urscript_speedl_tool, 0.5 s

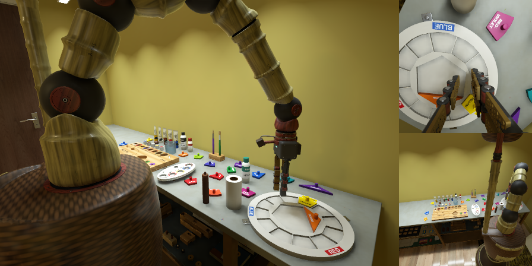R 278 365 620, 0 100 -1, 10 1 99, 24. Base. Camera 446, -1 25 97, 100 3 0

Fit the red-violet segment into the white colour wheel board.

speedl(in_tool([0.151, 0.152, 0.010, -0.01, 0.01, -1.58]), a=5)
rq_move(209)
set_base([0.000, 0.000, 0.000])
